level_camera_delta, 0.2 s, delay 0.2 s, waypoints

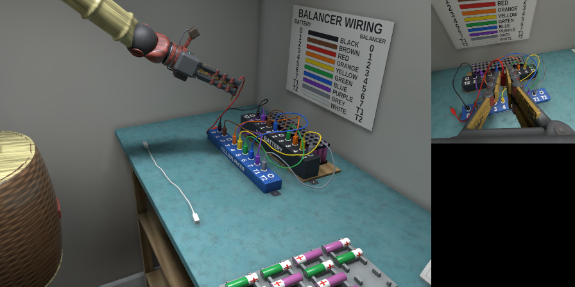R 43 324 1011, 85 49 21, 25 -1 -97, 10. Base. Camera 576, 0 45 89, 100 0 0

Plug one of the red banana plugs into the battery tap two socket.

R550505511505500484490 B500500500
